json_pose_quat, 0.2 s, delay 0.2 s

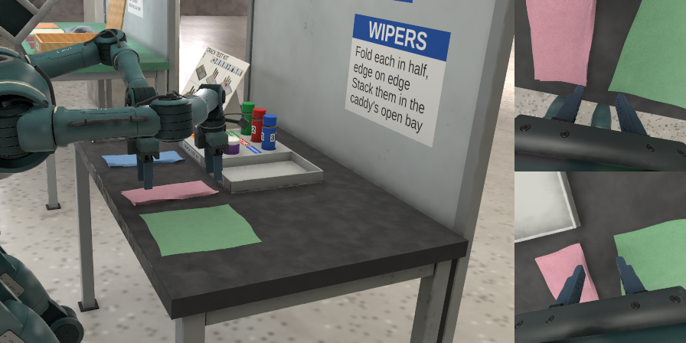R 548 -49 944, 7 0 -100, 0 -100 0, 50. L 361 -49 944, 1 1 -100, 0 -100 -1, 50. Base. Camera -6 -1425 1500, 42 84 -35, 90 -43 5
{"right": {"position": [0.548, -0.049, 0.944], "rotation": [0.001, -0.999, -0.001, -0.034], "gripper": 0.050}, "left": {"position": [0.361, -0.049, 0.944], "rotation": [0.004, -1.000, 0.001, -0.005], "gripper": 0.050}, "base": [0.000, 0.000, 0.000]}

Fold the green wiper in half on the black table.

{"left": {"position": [0.361, -0.050, 0.944]}, "base": [-0.003, -0.066, 0.001]}
